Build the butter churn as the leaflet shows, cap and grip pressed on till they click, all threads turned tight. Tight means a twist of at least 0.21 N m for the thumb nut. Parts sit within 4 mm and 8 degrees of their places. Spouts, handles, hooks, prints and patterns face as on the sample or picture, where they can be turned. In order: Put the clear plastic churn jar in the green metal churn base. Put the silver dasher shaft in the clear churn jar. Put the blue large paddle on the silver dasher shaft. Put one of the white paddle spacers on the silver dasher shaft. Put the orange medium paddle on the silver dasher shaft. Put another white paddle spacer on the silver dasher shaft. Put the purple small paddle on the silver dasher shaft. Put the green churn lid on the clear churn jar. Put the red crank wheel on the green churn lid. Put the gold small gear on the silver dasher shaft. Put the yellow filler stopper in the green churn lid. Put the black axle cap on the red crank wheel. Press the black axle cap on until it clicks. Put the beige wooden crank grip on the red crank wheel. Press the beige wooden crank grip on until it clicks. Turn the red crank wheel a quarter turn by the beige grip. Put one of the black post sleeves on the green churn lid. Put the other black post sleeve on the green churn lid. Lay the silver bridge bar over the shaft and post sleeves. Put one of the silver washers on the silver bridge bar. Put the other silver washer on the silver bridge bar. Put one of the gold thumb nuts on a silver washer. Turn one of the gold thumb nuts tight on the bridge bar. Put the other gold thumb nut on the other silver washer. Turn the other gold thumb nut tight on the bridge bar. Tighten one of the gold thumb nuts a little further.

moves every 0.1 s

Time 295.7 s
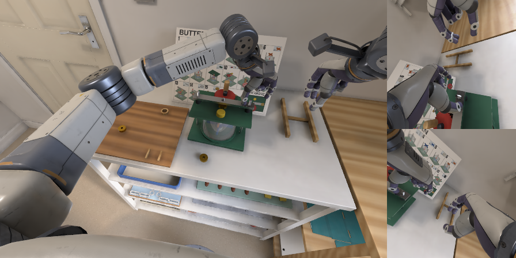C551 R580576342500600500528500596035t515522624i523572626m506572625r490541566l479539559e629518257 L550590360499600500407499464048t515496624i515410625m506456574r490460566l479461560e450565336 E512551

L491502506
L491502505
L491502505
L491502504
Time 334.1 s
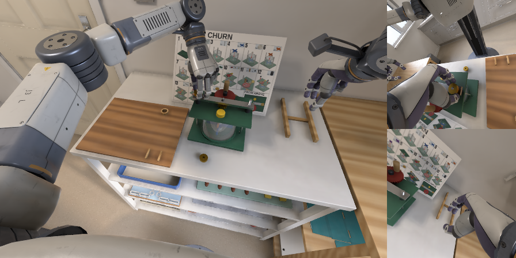C551 R580576342500600500528500596035t515522624i523572626m506572625r490541566l479539559e629518257 L504589366500600500461500592030t515475624i524431625m506430625r490458557l478458552e440547337 E512551

L499500500500477500500i499499500r500502506l500501503e475500497
L499500500500456500500t500501500l500501502
L498500500500442500500l500500502e440495487
L498500499500438500500r500500502
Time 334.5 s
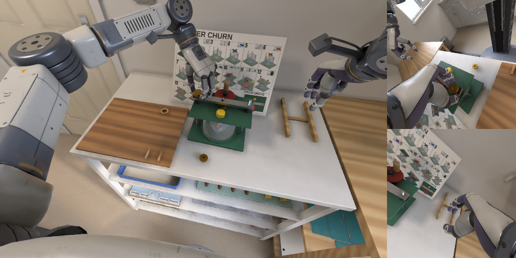C551 R580576342500600500528500596035t515522624i523572626m506572625r490541566l479539559e629518257 L504589367499600500423499563031t515476624i524430625m506430625r490460563l478460556e426547334 E512551

L499499499500439499500r500500502l501500502
L501499499500442499500r500500502e458478480
L501499499500446499500r500500502l500500502
L501499499501452499500l500500502e483466485
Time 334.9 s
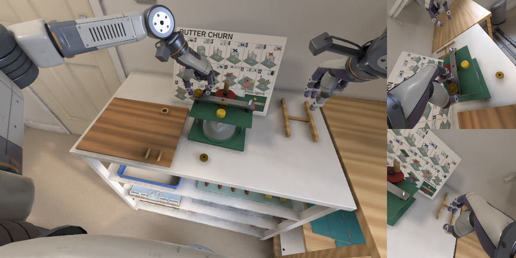C551 R580576342500600500528500596035t515522624i523572626m506572625r490541566l479539559e629517257 L504589366499600499401499489031t515476624i523430625m506430625r490460565l479461558e409538327 E512551

L500499499501457499500
L500499500500458499500
L500500500500458499500
L501500499500457500500e513484501
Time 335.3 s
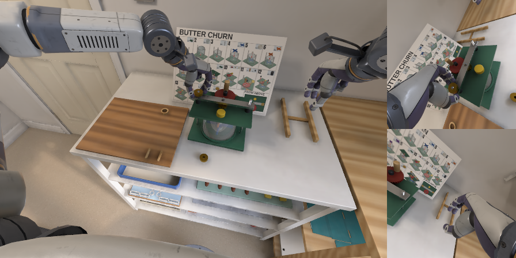C551 R580576342500600500528500596035t515522624i523572626m506572625r490541566l479539559e629518257 L504589366500600500423500436031t515476624i523430625m506430625r490460566l478461559e408527324 E512551

L501500499500454500500
L501500501500450500500
L501500501500446500500
L502500501500442500500e550486512
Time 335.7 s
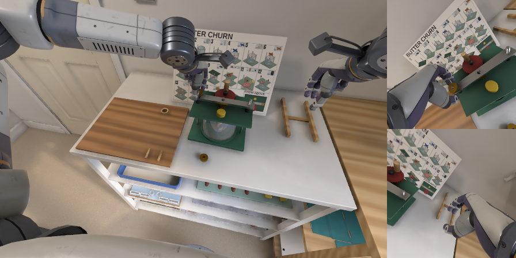C551 R580575342500600500528500596035t515522624i523572626m506572625r490541566l479539559e629517257 L504589366500600500478500402031t515476624i523430625m506430625r490460566l478461559e418522326 E512551

L502500500500439500500
L501500500500438501500t500498500i500501500m500502500e559491509
L501500500499438501500t500495500i500504500m500505500
L501500500499439501500e554503505
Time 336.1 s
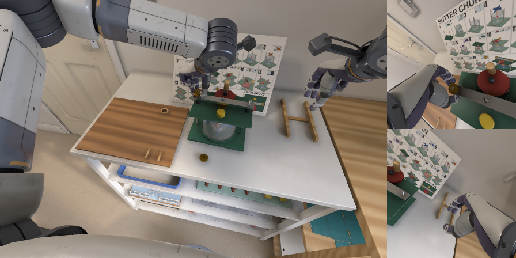C551 R580576342500600500528500596035t515522624i523572626m506572625r490541566l479539559e629517257 L504589366501600501557500418028t515474624i523432625m506432625r490460566l478461559e439519330 E512551

L501501499499455500500t500496500i500504500m500505500
L500501499500477501500t500501500i500504500m500505500
Lt501496499i500501500m500503499
Lt501488497i499504499m500506497r500500498l501500498
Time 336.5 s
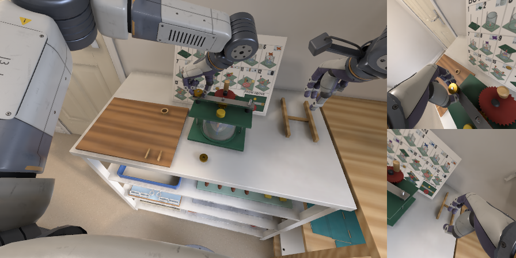C551 R580576342500600500528500596035t515522624i523572626m506572625r490541566l479539559e629517256 L504588366500600501585501447024t515474625i524435625m506434626r490460566l478461559e449521331 E512551

Lt502481495i499506498m500508496r500500497
L501500500499507500500t501486496i499505498m500506497l501500497
L500500500499528500500r500500497
L499500500499548499500t500489497r500500497l500500498e460493496
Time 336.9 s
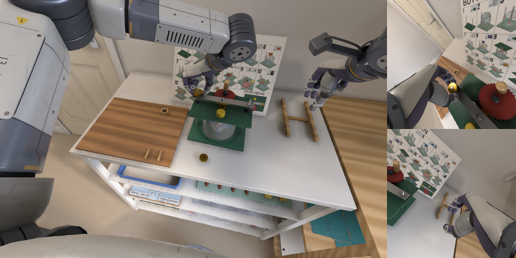C551 R580576342500600500528500596035t515522624i523572626m506572625r490541566l479539559e629517257 L505589366499600500577500436022t516471624i524434625m506434625r490460563l479460556e446520331 E512551

L499500499500559499500r500500497l500500498
L499500499500561499500r500500497l500500498e444501492
L499500500500562500500t499487496i499507498m500507497r500499497l500499498
L499500500500560500500t500485495i499508498m500508497l500499498e445512489
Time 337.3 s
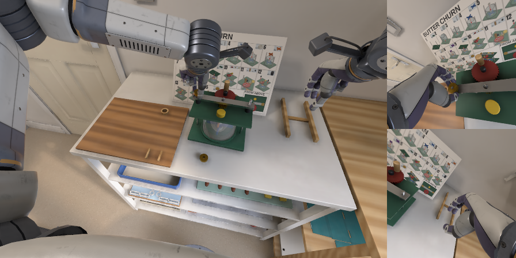C551 R580576342500600500528500596035t515522624i523572626m506572625r490541566l479539559e629518257 L505589366500600499506499400022t516471624i524434625m506434625r490460559l479460554e426520328 E512551

L499500499500557499500t500484495m500509497r500499498l500499498
L499500499500553499500r500499498l500499498e462510488
L500500500500548499500
L500499500500545499500t499485496r500499499l500499499
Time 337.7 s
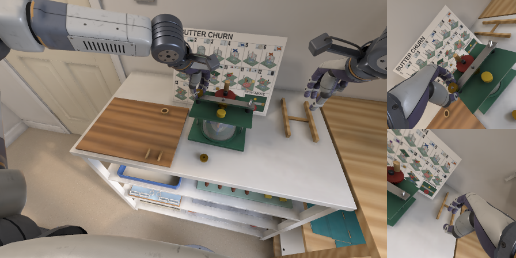C551 R580576342500600500528500596035t515522624i523572626m506572625r490541566l479539559e629517256 L504589366499600500438500422021t516470624i524434625m506434625r490459557l478459551e411525324 E512551

L500500500500543499500
L500500500500542500500t500487496i499507498r499499499e494532506
L500500500500543500500t500490498i499505499m500507498r499499499
L499500500500545500500t500490497
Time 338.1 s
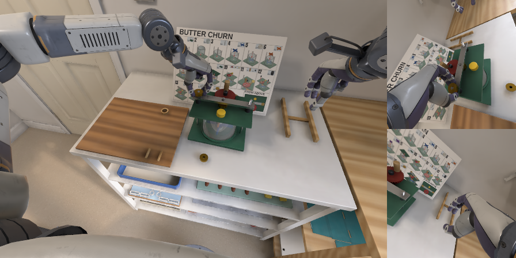C551 R580576342500600500528500596035t515522624i523572626m506572625r490541566l479539559e629517256 L504589366500600500405500469022t514471624i524435625m506434625r490458556l478458551e407536325 E512551

L499500500500550500500
L500500500500554500500r500499500
L500500501500557500500e544516520
L500500501500560500500
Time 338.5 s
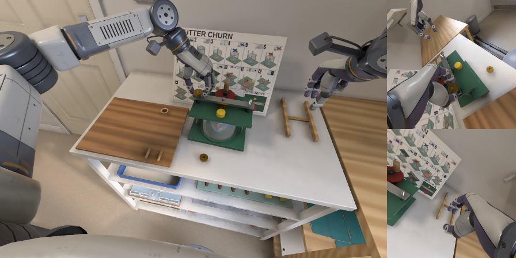C551 R580576342500600500528500596035t515522624i523572626m506572625r490541566l479539559e629517256 L504589366500600500407500538022t515471624i523435625m506434625r490457556l478458551e418546332 E512551

L500500500500562500500t500488497m500507497e560504516
L500500500500559500500t500490498m500506498
L500500500500540501500t500496499i500502499m500502499
L500500500500519501500t500501500i500499500m500499500
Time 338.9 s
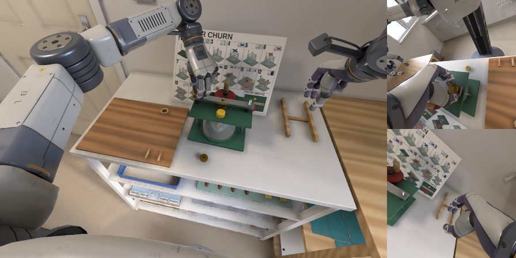C551 R580576342500600500528500596035t515522624i523572626m506572625r490541566l479539559e629517256 L504589366501600499457501590023t515472624i523435625m506434625r490457556l478458551e438547336 E512551

Lt500502499i500496500m500496500
Lt499502499
L500500500t500501500m500497500
L500500500501497501500
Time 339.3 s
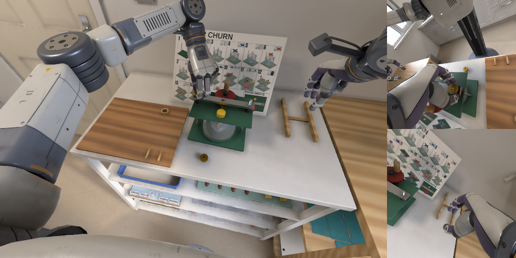C551 R580576342500600500528500596035t515522624i523572626m506572625r490541566l479539559e629517257 L504589366500600499461501592029t515475624i523431625m506431625r490457556l478458551e440547337 E512551

L500500500501479501500t500501500r500501502l500501501e477497497
L499500500501457500500t500501500
L498500500500443499500l500501501e440498488
L498500499500439499500i500499500r500503504l501502505
